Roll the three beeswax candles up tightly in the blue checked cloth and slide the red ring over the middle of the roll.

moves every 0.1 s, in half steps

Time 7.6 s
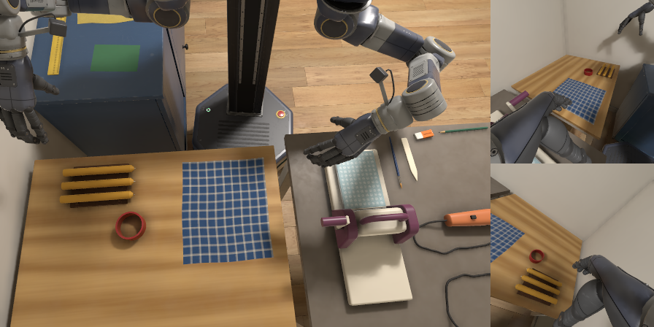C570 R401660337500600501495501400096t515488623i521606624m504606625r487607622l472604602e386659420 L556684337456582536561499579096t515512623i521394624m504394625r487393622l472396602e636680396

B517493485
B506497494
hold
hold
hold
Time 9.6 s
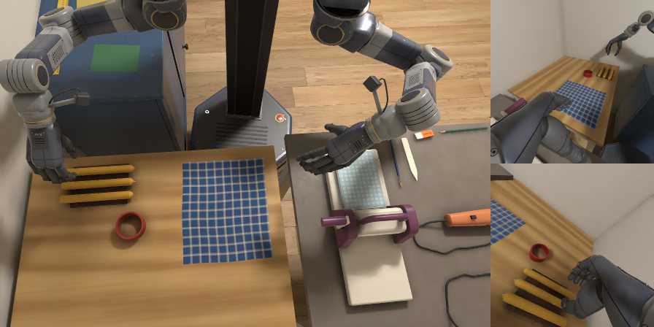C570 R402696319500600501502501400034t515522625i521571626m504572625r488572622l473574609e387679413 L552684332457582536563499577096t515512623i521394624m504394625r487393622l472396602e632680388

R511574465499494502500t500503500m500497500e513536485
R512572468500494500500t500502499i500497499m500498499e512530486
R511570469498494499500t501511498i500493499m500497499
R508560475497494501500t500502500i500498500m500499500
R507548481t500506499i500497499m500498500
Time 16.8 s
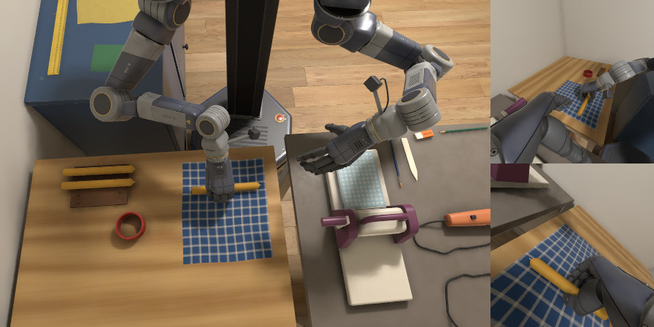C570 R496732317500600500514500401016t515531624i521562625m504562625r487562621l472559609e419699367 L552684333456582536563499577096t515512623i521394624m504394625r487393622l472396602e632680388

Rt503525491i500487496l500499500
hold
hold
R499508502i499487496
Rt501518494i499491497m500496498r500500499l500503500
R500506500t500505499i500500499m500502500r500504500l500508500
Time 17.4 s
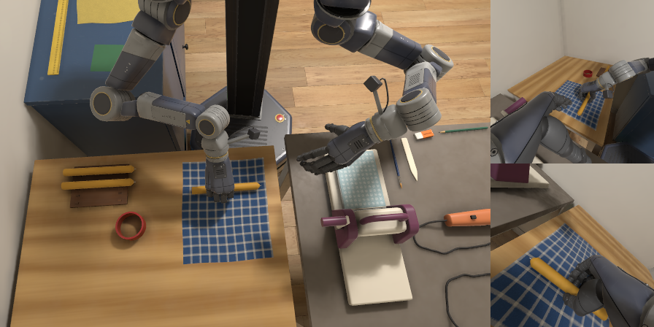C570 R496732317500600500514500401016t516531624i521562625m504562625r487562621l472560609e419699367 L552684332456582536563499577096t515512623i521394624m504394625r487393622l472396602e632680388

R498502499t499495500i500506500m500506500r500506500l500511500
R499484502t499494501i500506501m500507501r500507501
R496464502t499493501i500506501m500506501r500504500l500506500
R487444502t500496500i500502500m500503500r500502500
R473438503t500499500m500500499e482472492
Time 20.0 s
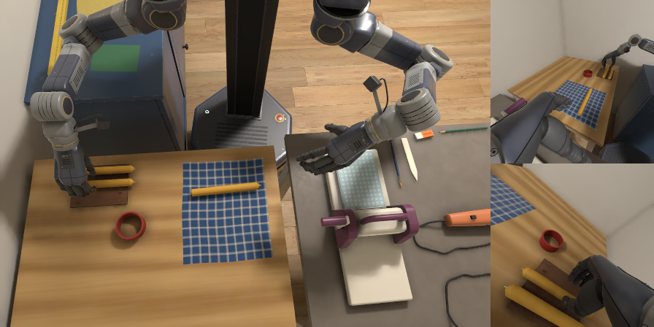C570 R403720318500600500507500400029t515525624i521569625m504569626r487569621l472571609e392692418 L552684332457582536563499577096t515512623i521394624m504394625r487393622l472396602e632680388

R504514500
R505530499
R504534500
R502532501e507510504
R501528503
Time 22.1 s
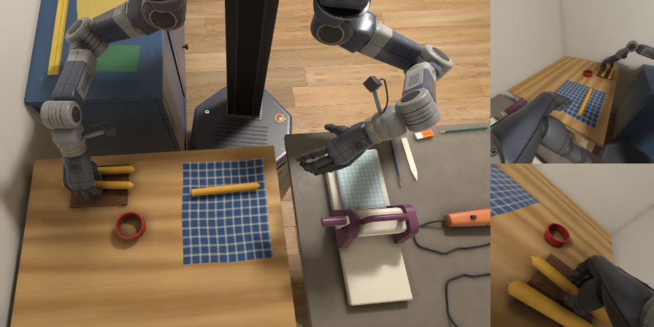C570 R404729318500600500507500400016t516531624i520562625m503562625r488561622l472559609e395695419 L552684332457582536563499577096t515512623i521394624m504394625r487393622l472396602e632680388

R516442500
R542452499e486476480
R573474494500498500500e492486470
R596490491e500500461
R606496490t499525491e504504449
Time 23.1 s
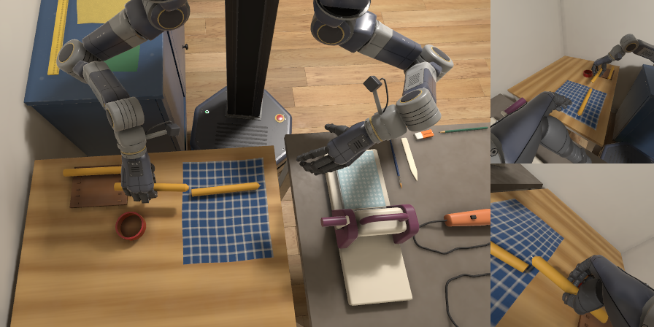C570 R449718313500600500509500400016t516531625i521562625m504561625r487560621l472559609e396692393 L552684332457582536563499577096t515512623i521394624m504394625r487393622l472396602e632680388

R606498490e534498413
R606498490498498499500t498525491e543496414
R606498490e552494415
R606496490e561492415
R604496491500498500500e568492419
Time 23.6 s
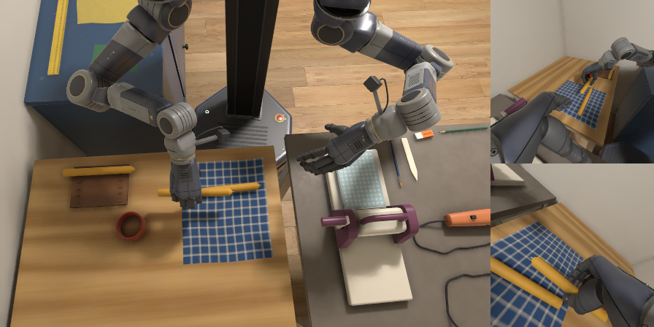C570 R479717309500600500510500401016t516531625i521562625m504561625r487560621l472559609e409690369 L552684332457582536563499577096t515512623i521394624m504394625r487393622l472396602e632680388

R595502492e567494432
R578510492e559496451
R553518496
R523528500
R503528502499498497500
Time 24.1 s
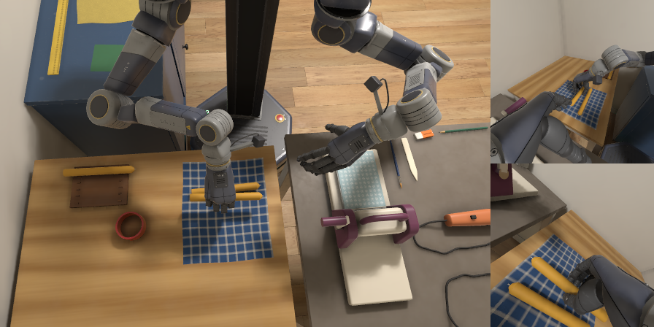C570 R497721307499600500511500401016t516531625i521562625m504561625r487560621l472559609e422691358 L552684332456582536563499577096t515512623i521394624m504394625r487393622l472396602e632680388

hold
Rt497525491m500494498
hold
hold
hold
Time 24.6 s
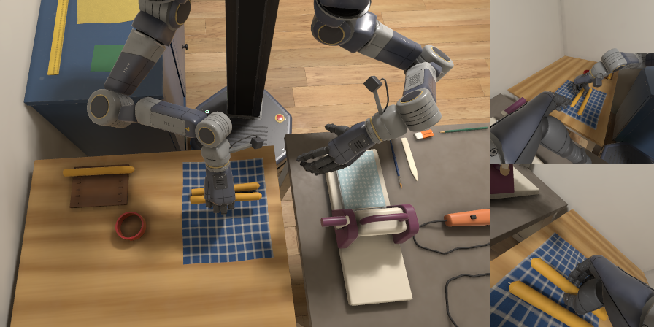C570 R497723307500600500512500401016t515531625i521562625m504562625r487561621l472559609e421692359 L552684332456582536563499577096t515512623i521394624m504394625r487393622l472396602e632680388

R501514503500498500500
R501528505500496500500
R500530507500496500500
R500526504500496500500
R499524502e496506507
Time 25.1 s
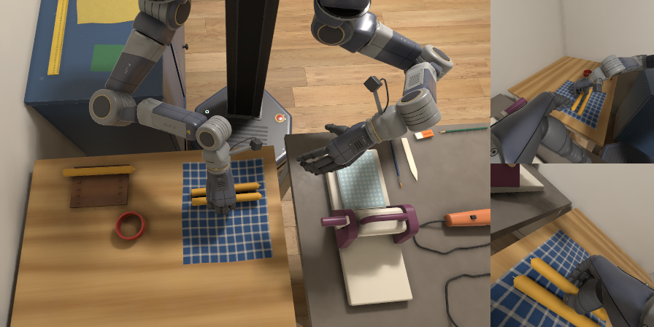C570 R497730308500600500515500401016t515531625i521562625m504562625r487561621l472559609e421695362 L552684332456582536563499577096t515512623i521394624m504394625r487393622l472396602e632680388

R499520502e497504505
R499510502t498524491e499504502
Rt503527490m501493497r501497499l500499500e500502500
hold
hold
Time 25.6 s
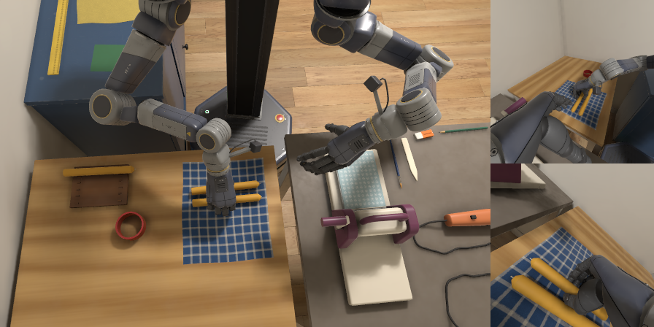C570 R497732308500600500515500401016t515531625i521562625m504562625r487561621l472558609e420696362 L552684332456582536563499577096t515512623i521394624m504394625r487393622l472396602e632680388

hold
Rt501520493i499491497m500496498r500500499l500503500
R500500500t500506498i500500499m500502499r500504500l500508500
R500496500t499495500i500506500m500506500r500505500l499512500
R500478500t499493500i500506500m500506500r500506500l500508500
R498456503t499493500i500505500m500505500r500505500l501506500
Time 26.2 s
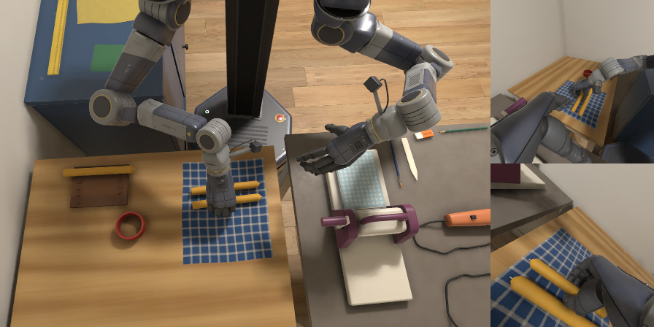C570 R497731308500600500515500401022t515529624i521566625m504566625r488566621l471567609e421695362 L552684332456582537563499577096t515512623i521394624m504394625r487393622l472396602e632680388

R487442506t500496500i500502500m500502500r500503500
R470440508t500499500e478472499
R435460513500502500500i500499500e449482528
R400482521t500501500e429500563
R385494526500502500500e424510588
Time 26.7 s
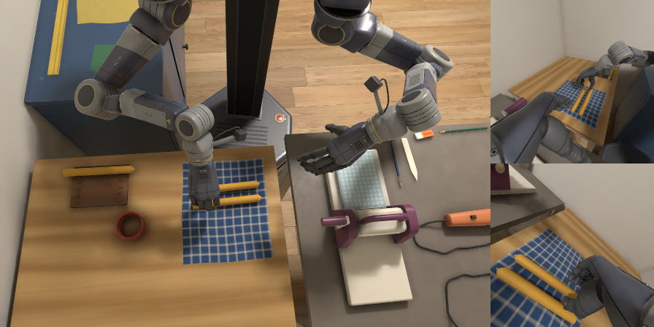C570 R484719310500600500514500401029t515524624i521569625m504569625r488569621l473571609e410691367 L552684332456582536563499577096t515512623i521394624m504394625r487393622l472396602e632680388

R382496528500504500500e431510599
R383498527e440506604
R383498527500502500500e450502605
R383498527500504500500e463500603
R383498527e473498602
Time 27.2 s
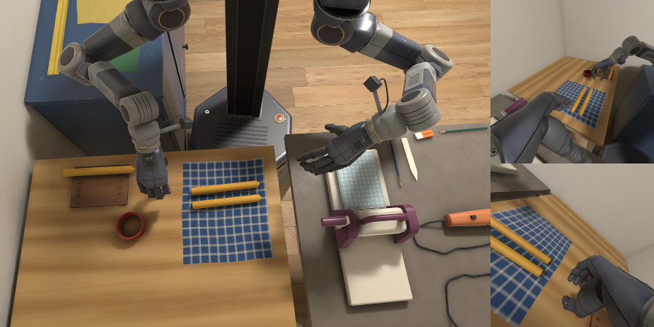C570 R451718318501600499511499401029t515525624i521568625m504569625r488569621l473571609e395693397 L552684332456582536563499577096t515512623i521394624m504394625r487393622l472396602e632680388

R383496527502502501500e479492596
R383496527502504501500e488492588
R383498527e495494580
R384498525499502502500e498492571
R392496523499502502500
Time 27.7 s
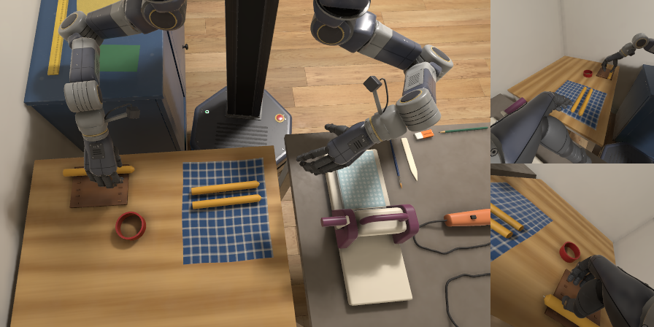C570 R418718325500600500509500400029t515525624i521568625m504569625r488569621l473571609e392691421 L552684332456582536563499577096t515512623i521394624m504394625r487393622l472396602e632680388

R406498522
R437508517500502500500
R466516510
R486512504
hold
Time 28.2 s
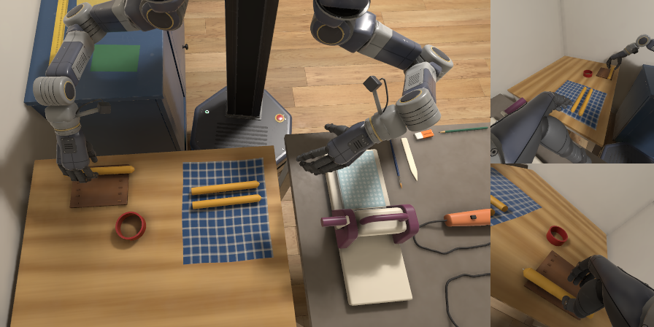C570 R403720328500600500507500400029t515525624i521568625m504569625r488569621l473571609e394692428 L552684332457582536563499577096t515512623i521394624m504394625r487393622l472396602e632680388

hold
hold
hold
R502514501
R503530499
R502536501500502500500e509512505
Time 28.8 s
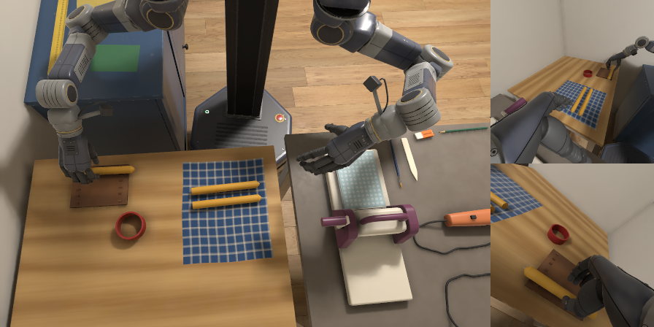C570 R403723328500600500507500400029t515525624i521568625m504569625r488569621l473571609e395693428 L552684332457582536563499577096t515512623i521394624m504394625r487393622l472396602e632680388

R502534501
R499528502
R501524503
R502514501
hold
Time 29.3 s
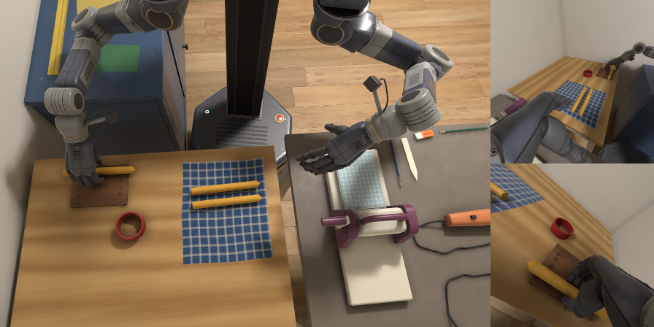C570 R403730328500600500507500400029t515525624i521568625m504569625r488569621l473571609e397696430 L552684332457582536563499577096t515512623i521394624m504394625r487393622l472396602e632680388

hold
Rt500504500i500496500m500496500r500496500l500496500
Rt500510500i500490500m500490500r500490500l500490500
Rt501510498i500496499m500498499r500495500l500495500
Rt502520494i500492497m500497498r500496500l500496500
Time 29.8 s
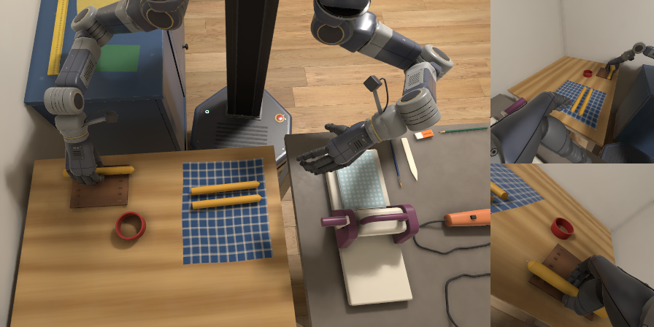C570 R404730328500600500507500400020t515528625i521562625m504563625r488562622l472564609e397696429 L552684332457582536563499577096t515512623i521394624m504394625r487393622l472396602e632680388

Rt503526491i500491496m500498498
Rt502522492i499489496r500496499
R499498502i499487496m500495499r501494498l500499500
R499478502m500494499l500499500
R503456499m500494498
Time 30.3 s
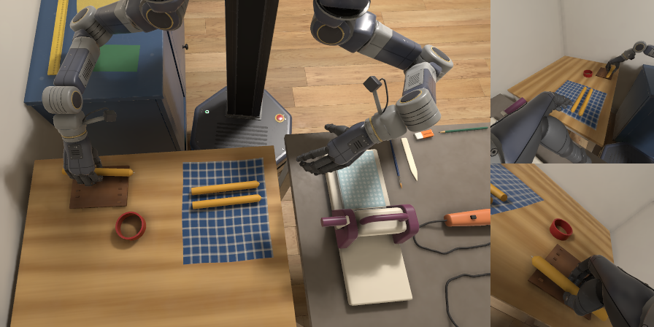C570 R403727328500600500507500400016t516532623i521564625m504563624r488562621l472563609e396696429 L552684332457582537563499577096t515512623i521394624m504394625r487393622l472396602e632680388

R515444497t500520493i500486495
R532444493
R561462482e483480462
R589484473500498500500e489492447
R604496468e494498434
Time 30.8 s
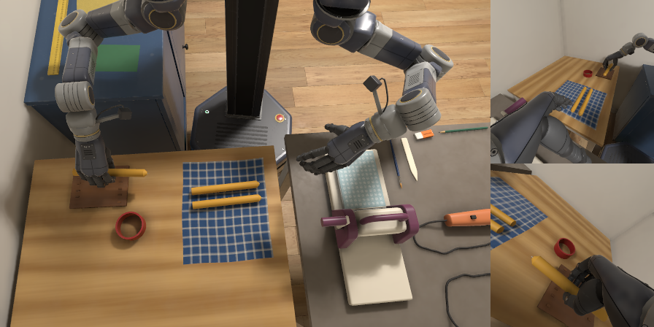C570 R419718323500600500507500400016t516532624i521563625m504563624r488562621l472562609e392691421 L552684332457582536563499577096t515512623i521394624m504394625r487393622l472396602e632680388

R607500467500498500500e498500425
R606498469e503500416
R606496469e509500408
R606498469500498500500e519500404
R607498467t498521493i499487496e525498401
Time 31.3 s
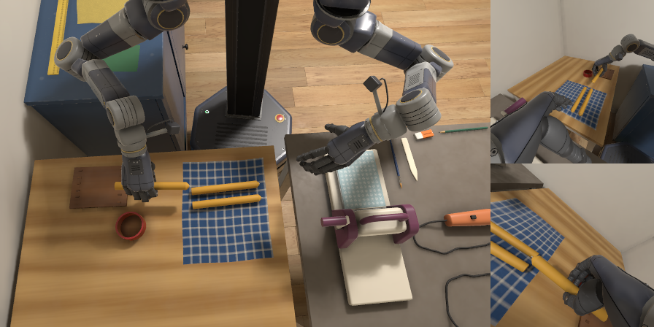C570 R449718313500600500509500400016t516532624i521563625m504563624r488562621l472562609e394691397 L552684332457582536563499577096t515512623i521394624m504394625r487393622l472396602e632680388

R607498467498498499500e535496400
R606498469e543494402
R606496469e553490404
R604496468500498500500e563488407
R606498469e569488413
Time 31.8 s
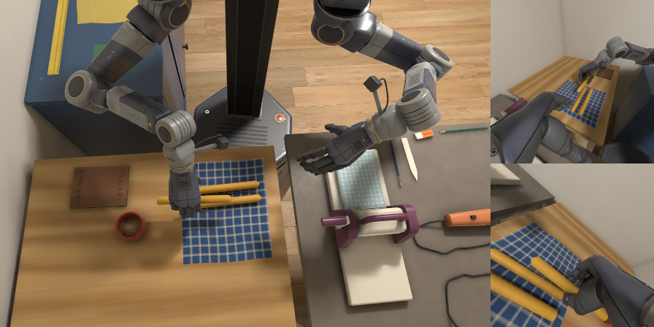C570 R475717305500600500510500401016t515531624i521563625m504563624r488562621l472562609e407688369 L552684332457582536563499577096t515512623i521394624m504394625r487393622l472396602e632680388

R603500470498498499500e572488424
R591504474498498499500e567490440
R572510479
R541524489
R513532498
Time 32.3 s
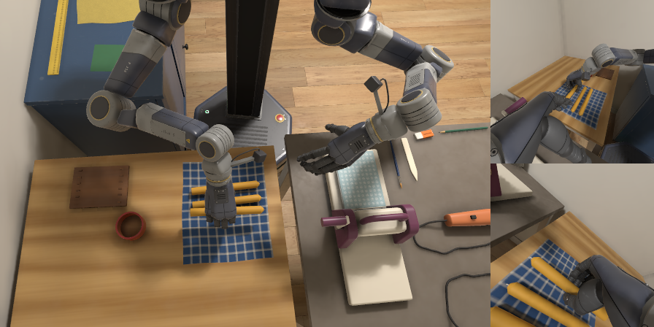C570 R497721298500600500511500401016t515531624i521563625m504563624r488562621l472562609e423687355 L552684332456582536563499577096t515512623i521394624m504394625r487393622l472396602e632680388

R499522502
hold
hold
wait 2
R499514506500498500500
R499528509t498521492
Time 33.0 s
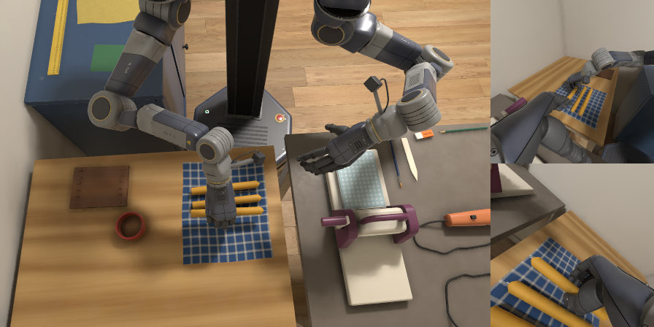C570 R498724298500600500511500401016t515531624i521563625m504563624r488562621l472562609e423689356 L552684332456582536563499577096t515512623i521394624m504394625r487393622l472396602e632680388

R499530506500498500500
R498526503
R500524504e497506505
R499518502
R497508501
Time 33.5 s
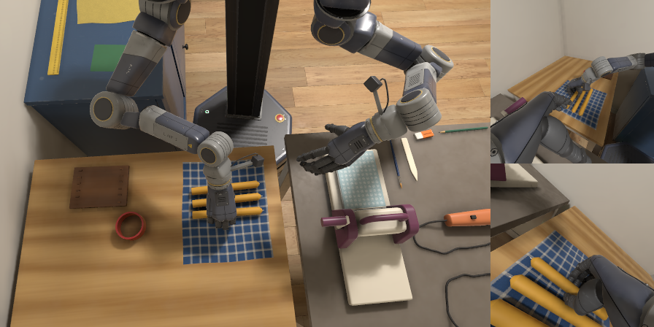C570 R498732299500600500513500401016t515531624i521563625m504563624r488562621l472562609e423692358 L552684332456582536563499577096t515512623i521394624m504394625r487393622l472396602e632680388

R499502502t503524491r500498499l500498500
hold
hold
hold
Rt502522492i500489497m500495499r500498500l500501500 L499498502t500493501i500507501m500508500r500508500l500505503
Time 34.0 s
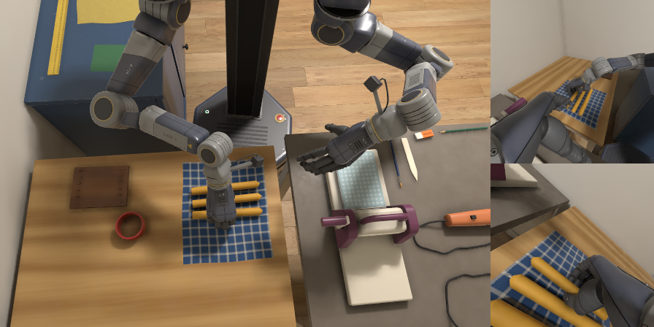C570 R498732299500600500513500401016t516532624i521563625m504563624r488562621l472560609e423692358 L552684332456582536563499577096t515512623i521394624m504394625r487393622l472396602e632680388

R500502500t501512497i500495499m500499500r500501500l500504500 L500496500t500489501i500512501m500512500r500512500l500509505
R500500500t500499500i500502500m500504501r500505500l500508500 Lt500488501i500513501m500512500r500512500l500509504
R500496500t499494501i500505501m500505501r500505500l501508500 L496500500t500487500i500512500m500512500r500512500l501510504
R499478502t499493500i500505500m500505500r500505500l500507500 L482514503495498493500t500488500i500511500m500512500r500512500l501508503
R497456505500498500500t500493500i500504500 L464534507490494485500t500496500i500499500m500503500r500506500l500507502
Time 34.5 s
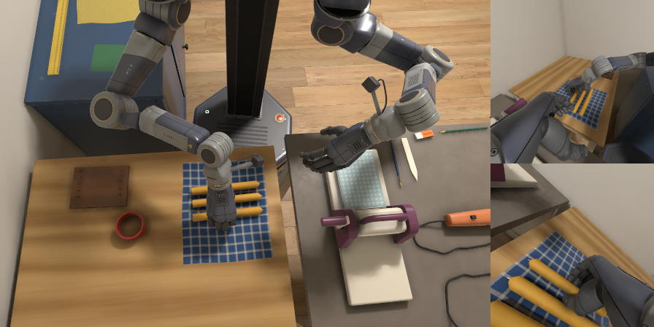C570 R498732298500600500513500401023t515528624i521567626m504567625r488567621l473568610e423692358 L552684332457583536563499578071t515496624i521411626m504410625r488409622l472408608e632679387

R485446517500492500500t500497500i500502500m500501500 L445550507486492480500t500490500i500504500m500503500r500506500l500507501
R469448533498486499500t501500500i500501500e460480516 L431562506484490477500t500497500m500503500r500503500l500503500
R452466555500476500500t500501500i500499500 L425566505481488473500t500496500i500503500m500505500r500504500l500502500
R436488574500468500500i500499500 L424568504480488470500m500501500
R430500580500466500500 L423568506480490470500t500487499i500506500m500503500r500501500l500501500
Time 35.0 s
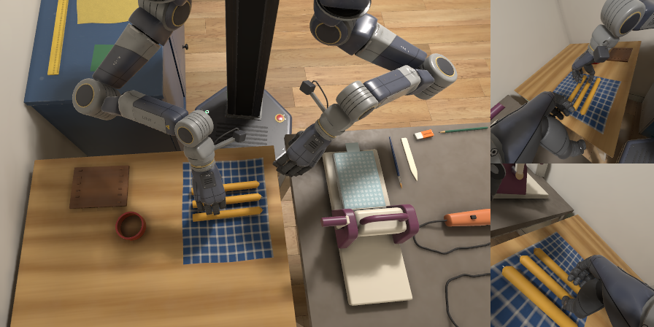C570 R490720307500600499527500404029t515525624i521569625m504569625r488569622l472571610e410689367 L536701332474595520556497583057t515488624i521416626m504417625r488418622l472415609e629676376

R432502581501466498500e427506601 L424568507479490472500t500499500i500503500m500502500
R436500578503466499500 L428566504480490475500t500493499i500504499m500504499
R440502572502470501500 L435560504481490477500t500506500i500499500m500501500
R459510550500478500500 L455550502487492483500e425510431
R478516529500488500500 L477536500492496491500i500499500
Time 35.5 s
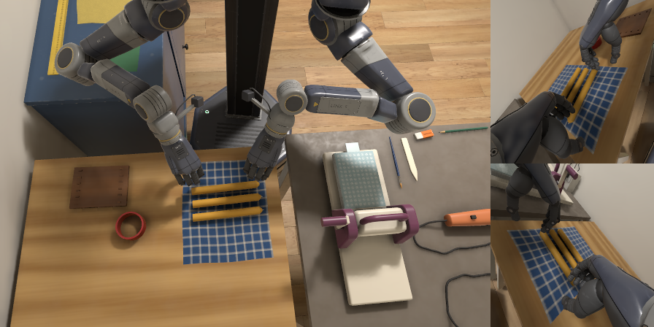C570 R472721328500600499554499416029t515525624i521569625m504569625r488569622l472571610e395691394 L517719333497600502548499588049t515484624i521419625m504419625r488418622l472416609e609676349

R493512512502494501500 L493520500
R500504504
hold
hold
hold
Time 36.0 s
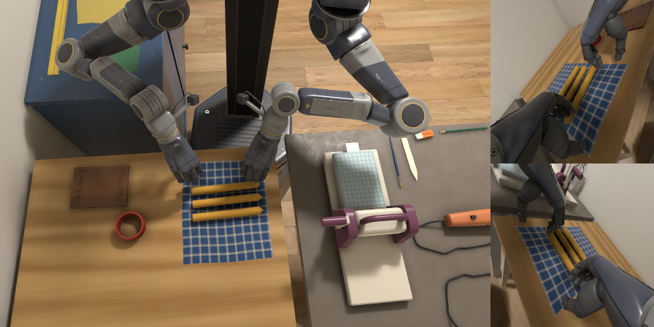C570 R471723330500600500558500419029t515525624i521569625m504569625r488569622l472571610e394691397 L515723333500600500547500588053t515487624i521419625m504419625r488418622l472416609e607677348

R502510501t500491500i500509500m500509500r500509500l500509500 L502510504
R502522501t500488500i500513500m500512500r500512500l500513500 L503522506
R502528501t500489500r500511500 L503528506
R502528504 L503528506
R502524504 L502522504
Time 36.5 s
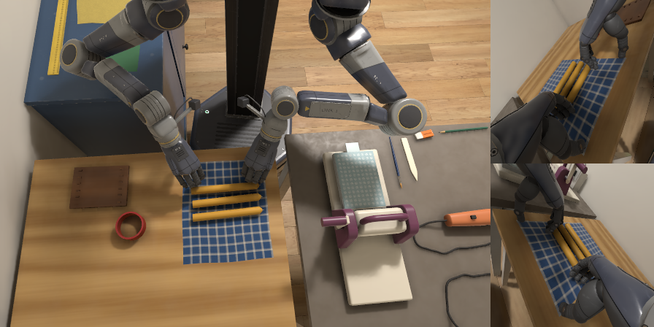C570 R471729330500600500558500419053t515513624i521581625m504581625r488582622l472584610e395694399 L516730334500600500547500588053t515487624i521419625m504419625r488418622l472416609e607680350

R502518501 L501516503
R501512503 L501514503
R499510502 L501510503e498500499
R500510500 L501510503500498500500
R501510503m500501500 L501510503m500499500
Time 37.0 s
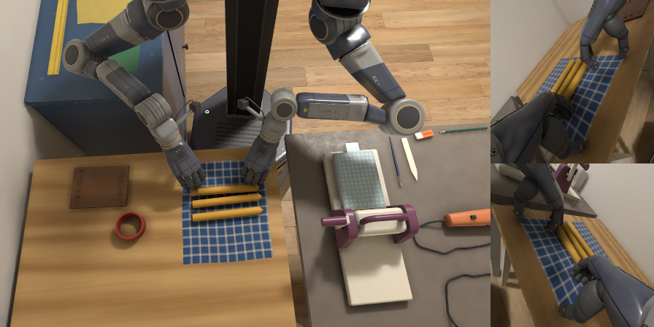C570 R471732330500600499558499418054t515512624i521581625m504580625r488582622l472584610e396696401 L516732334500600499546501589053t515487624i521419625m504419625r488418622l472416609e607682350

Re498498499
L502510501
R500510500
Rm501501501 Lt501501501
Rt501505500i500496500m501497500r500496500l500497500 Lt501496501i500504501m500503501r500504500l500504500
